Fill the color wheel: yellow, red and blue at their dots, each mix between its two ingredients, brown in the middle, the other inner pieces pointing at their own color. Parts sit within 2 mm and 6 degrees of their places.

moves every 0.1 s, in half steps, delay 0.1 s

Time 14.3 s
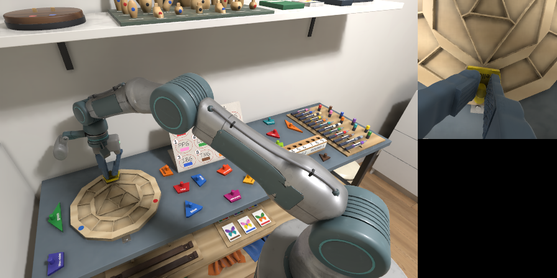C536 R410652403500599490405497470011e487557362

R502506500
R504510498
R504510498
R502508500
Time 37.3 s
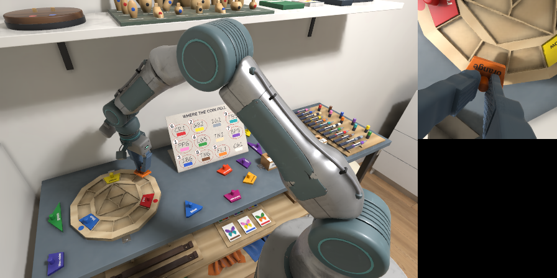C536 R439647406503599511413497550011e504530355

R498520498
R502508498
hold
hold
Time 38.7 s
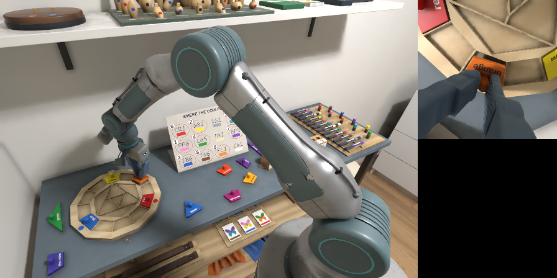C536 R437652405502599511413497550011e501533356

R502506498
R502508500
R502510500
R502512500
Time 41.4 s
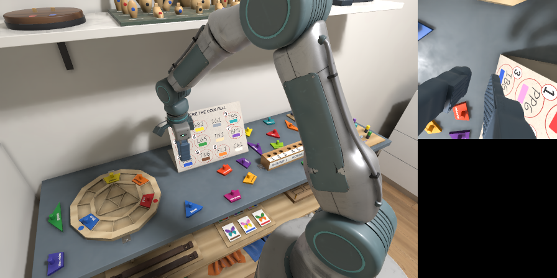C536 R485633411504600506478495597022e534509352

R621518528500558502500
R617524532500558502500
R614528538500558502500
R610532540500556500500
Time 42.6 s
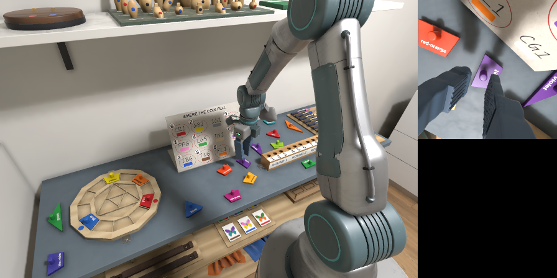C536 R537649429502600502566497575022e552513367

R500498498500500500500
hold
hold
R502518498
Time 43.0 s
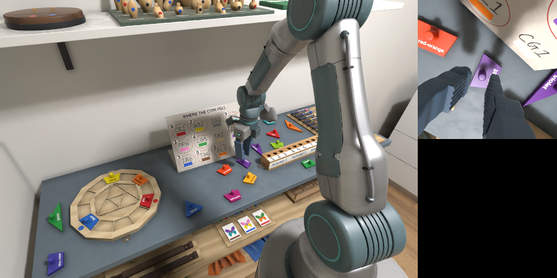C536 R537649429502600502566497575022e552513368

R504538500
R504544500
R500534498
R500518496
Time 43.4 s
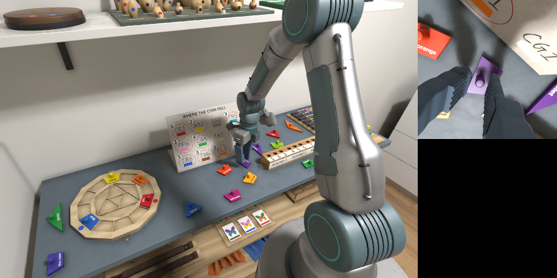C536 R538656430502600502566497575022e551516372

hold
hold
R500498498500500500487
hold
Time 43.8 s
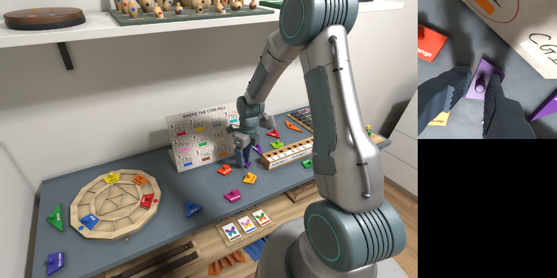C536 R538658429502600502566497575022e551517374

hold
hold
R500486498
R500464498500500500497
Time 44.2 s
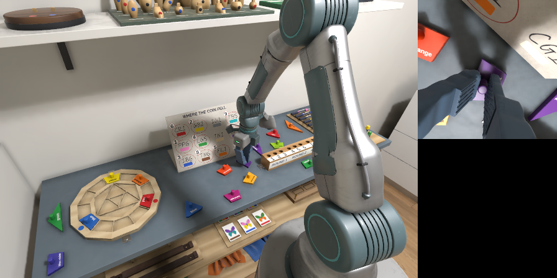C536 R538658429502600502566497575011e551517374

R487444489502496500500
R465436474502488500500
R436446453500478500500
R411468436498472500500
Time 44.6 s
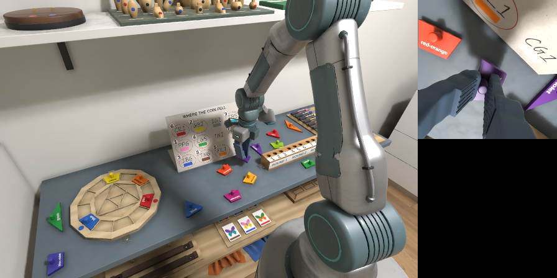C536 R534649427502600503563496577011e551512366

R396488425498466500500
R390496422500462500500
R390498422500460502500
R390498422498458502500
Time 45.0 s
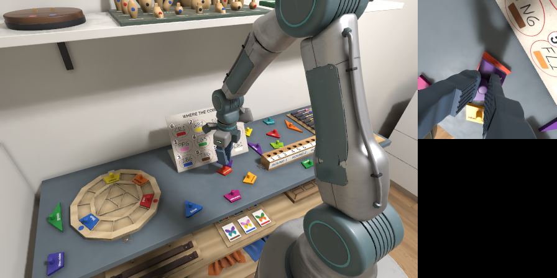C536 R514645413502600504543496590011e543509356

R390498420498456502500
R390500420498454502500
R390500420498454502500
R390500422498454502500
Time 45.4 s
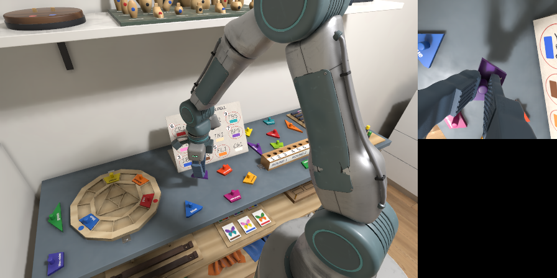C536 R488645394501600504508496600011e530509347

R388498422498454502500
R388498422498456502500
R390498422498458502500
R390500422498460504500
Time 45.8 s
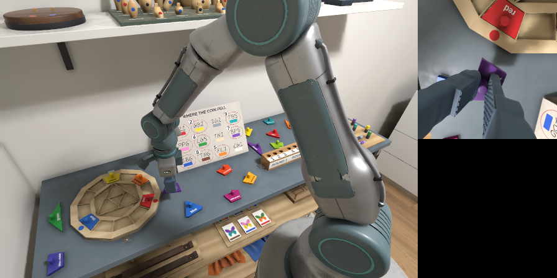C536 R467645380501600504479496598011e522511342

R394502425498462504500
R397504429498468502500
R413510438498474502500
R430522450500480502500
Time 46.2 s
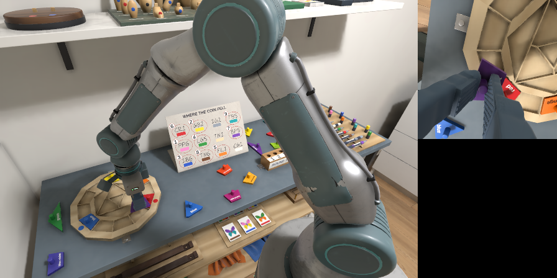C536 R442645362499600503452497588011e508518335

R457530470500488502500
R481532487
R498524500
R502510502
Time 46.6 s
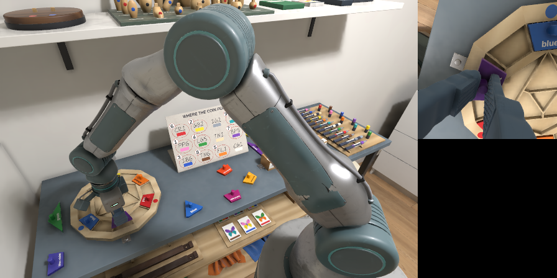C536 R434651357499600503445497584011e502522334

hold
hold
R502500502500508502500
R502502502500516504500
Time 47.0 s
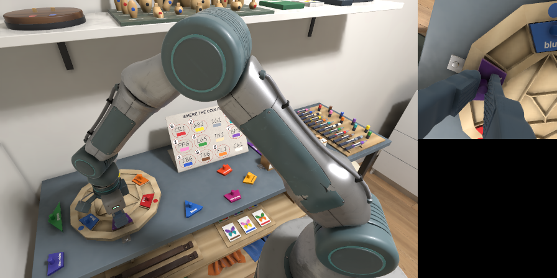C536 R434653357498600503446496584011e501523334

R504504502500514502500
R504504502
R502508500
R502510500
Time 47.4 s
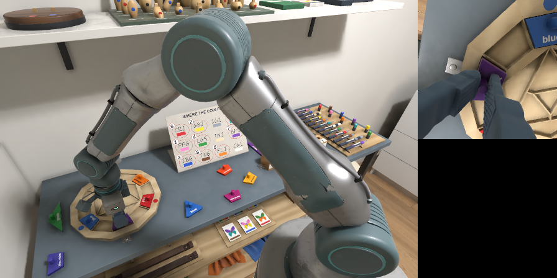C536 R434654357498600503453496588011e501524334

R502510500
R502508500
hold
hold
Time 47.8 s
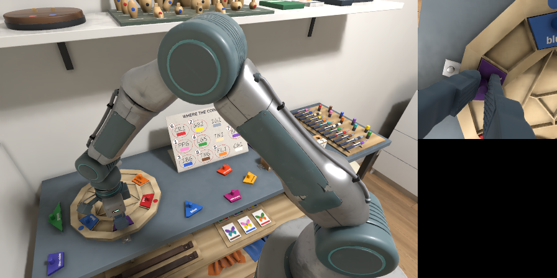C536 R434656357498600503452496588011e500525335

R502502500500500500511
hold
hold
hold
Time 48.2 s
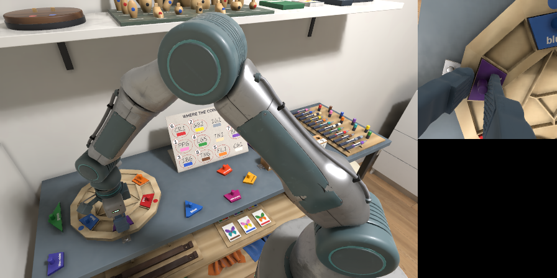C536 R434656357498600503452496588022e500525335

R504488500
R502466502
R520446509
R549442520
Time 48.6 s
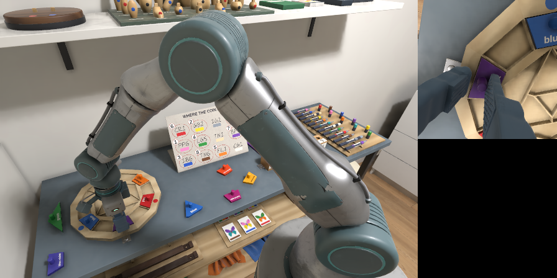C536 R434654357498600503452496588022e501523334

R583452532
R604462541
R616472546
R622482546
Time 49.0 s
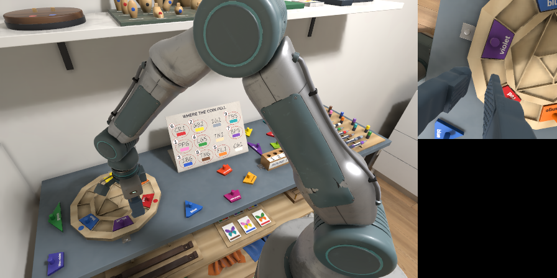C536 R449644364497600503452496588022e514514335

R622490546
R622494548
R622496548500500498500
R624496548
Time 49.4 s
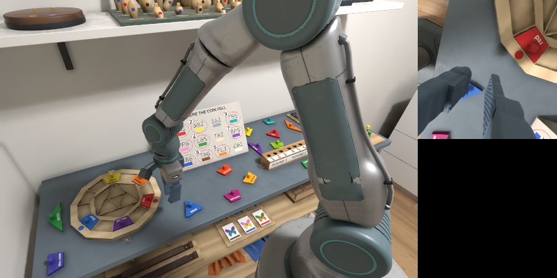C536 R474641374497600503453496588022e530506338

R624498548
R624498548
R622498548
R622498548
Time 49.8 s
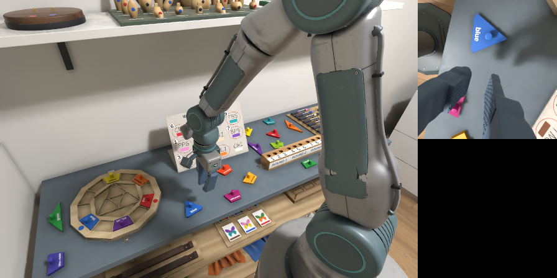C536 R503641386497600503452496588022e545502340

R622500548
R622500546
R622500546500500496500
R622498548
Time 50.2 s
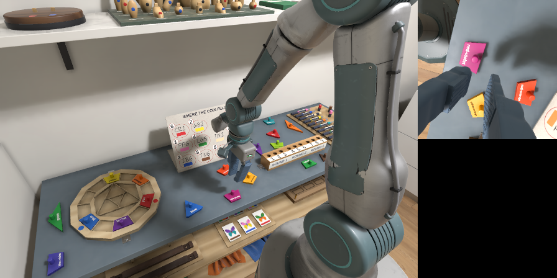C536 R525641395497600503452496588022e553501342

R622498548
R622500548
R624500548
R624500548
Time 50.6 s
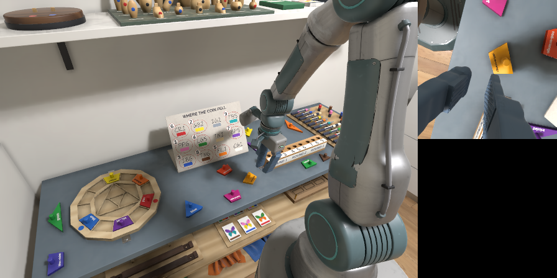C536 R554642406497600503452496588022e564502348

R622502548
R622504548
R618508548
R612514544
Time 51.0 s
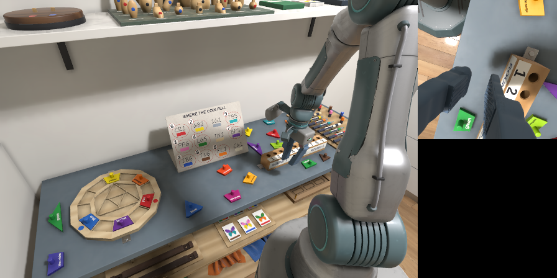C536 R579642417497600503452496588022e574506356

R598520541
R580524534500500498500
R559522527
R539518518
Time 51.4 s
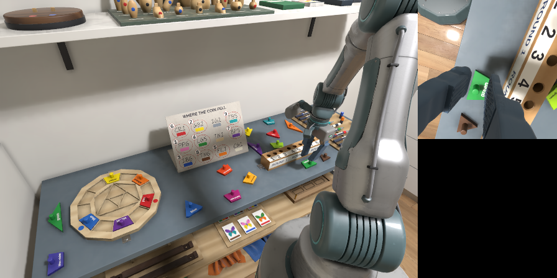C536 R597646424497600502452497588022e581510363

R521512511
R510506502
hold
hold
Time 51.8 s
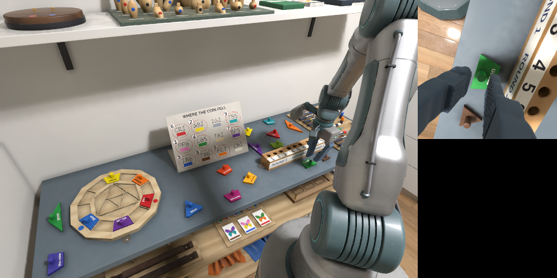C536 R602650427498600502452497588022e584513367

hold
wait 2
R498498498
hold
hold
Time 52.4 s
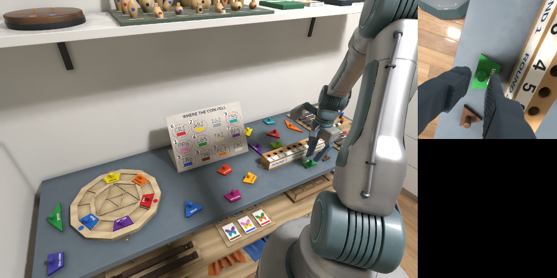C536 R602650427498600503452497588022e584513367

R500496496
hold
R500500498
R502518500
R502534500
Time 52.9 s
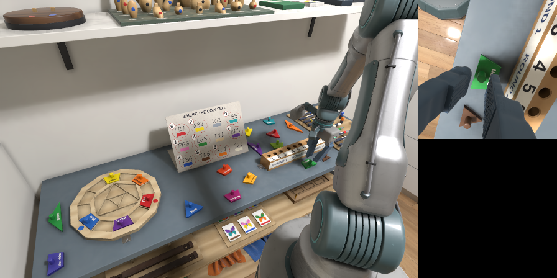C536 R602651427498600503452497588022e585513368

R502538498
R500532498
R500518496
hold
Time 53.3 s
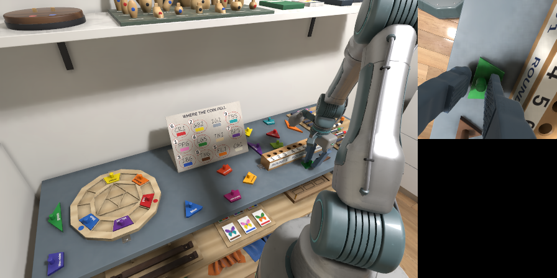C536 R602658427498600502452497588022e586517372

hold
hold
R500498498500500500487
hold
hold
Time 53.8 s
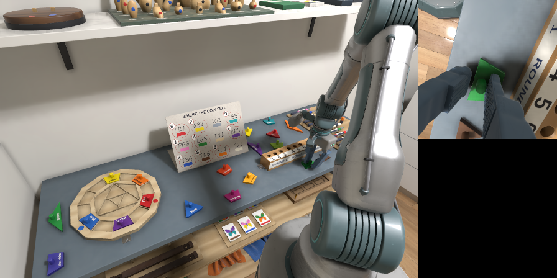C536 R602658427498600503452497588022e586517373

hold
R500496498
R500482498
R498464496
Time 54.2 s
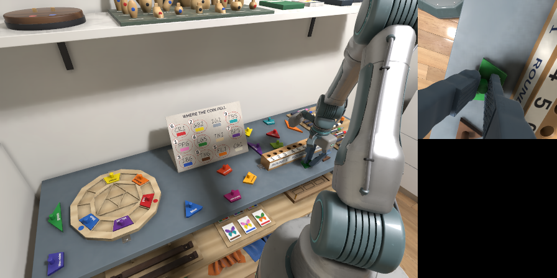C536 R602658427498600503452497588011e586517373

R485454485502488500500
R467452472500472500500
R446450457500456500500
R426450450500444500500
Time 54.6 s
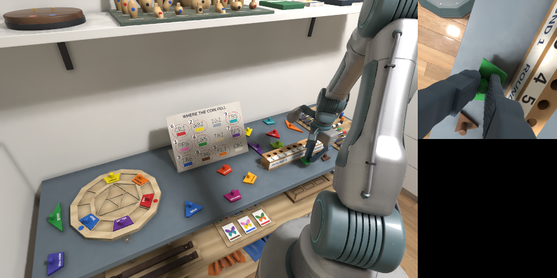C536 R599650425498600503444497583011e583512366

R406454447500436502500
R392462451498430502500
R382472458498428502500
R376480464498428502500
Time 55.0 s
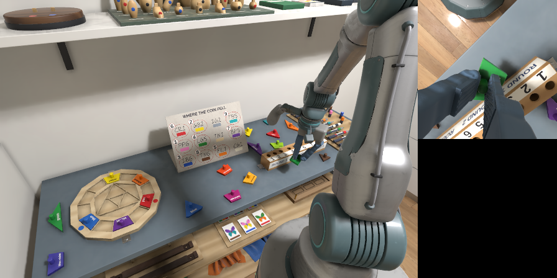C536 R580641415498600502413497550011e573504353

R371488468498428502500
R369494471500428502500
R369498473500428504500
R369498475498428504500
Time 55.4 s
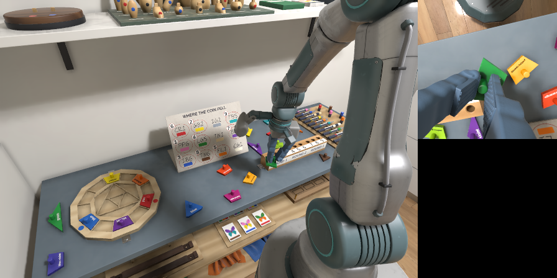C536 R554638408498600501400498499011e563502347

R369498477498428504500
R369500477498428504500
R369500477498430504500
R369500477498430502500
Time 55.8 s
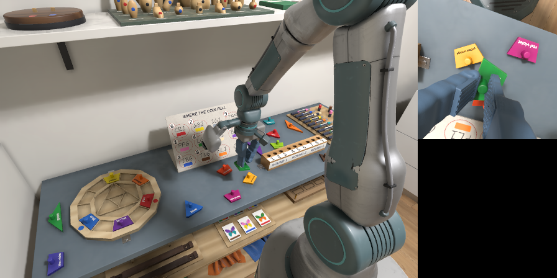C536 R523639402498600498418498443011e550503347

R367500477500430502500
R367502477500428504500
R367502477498428504500
R369502479498430504500
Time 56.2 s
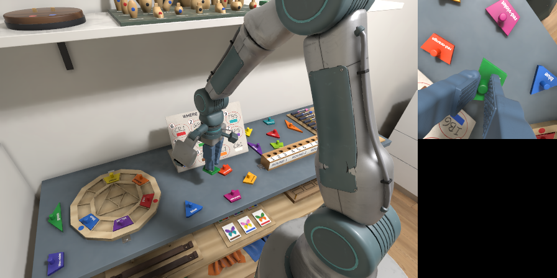C536 R495639398500600498458498409011e536507348

R369502479498430502500
R369502479498428502500
R369502479498428502500
R369502479500430502500
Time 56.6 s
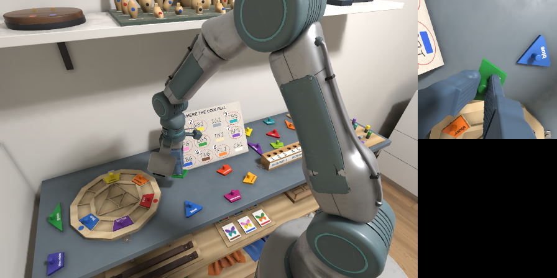C536 R471639394501600497502497400011e525512349

R369502479500430502500
R369504477498428502500
R371504480498428502500
R371506480500430504500
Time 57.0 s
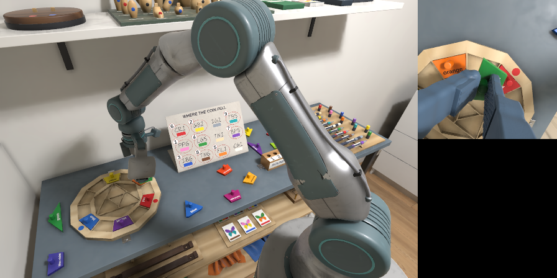C536 R444640389503600497552496415011e509523350

R373508482500430504500
R375512482500428502500
R383518482500430502500
R395524483500436502500
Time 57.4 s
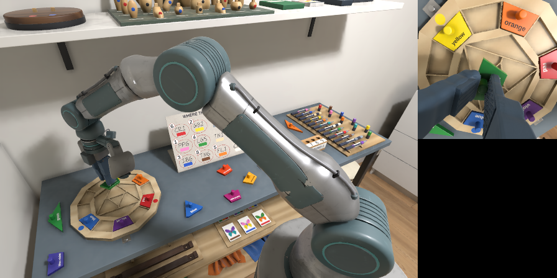C536 R413642385504600498591495459011e488544348

R418528488500446502500
R440532493500458504500
R468532496500476504500
R490530500
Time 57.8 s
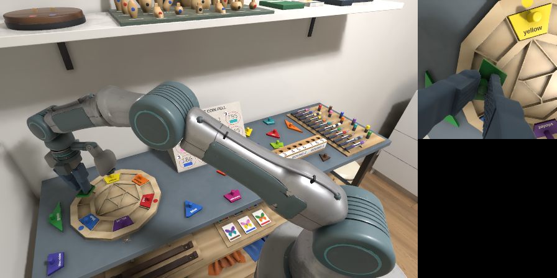C536 R397649382504600499600496494011e479560348

R502518500
hold
R504496500
hold
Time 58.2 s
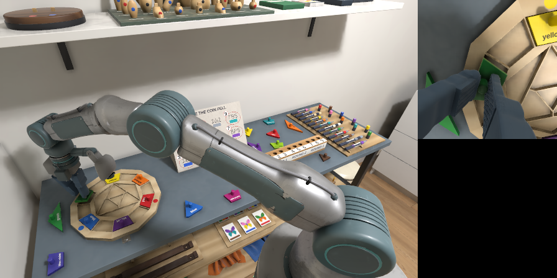C536 R396653382504600500600496496011e479561348

hold
hold
R504496502
R506496502
hold
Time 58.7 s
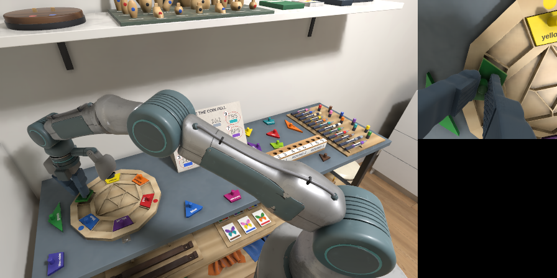C536 R396652382503600500600497495011e479561348

hold
hold
R506498500500494500500
R508500500500488500500
R508502500500490500500
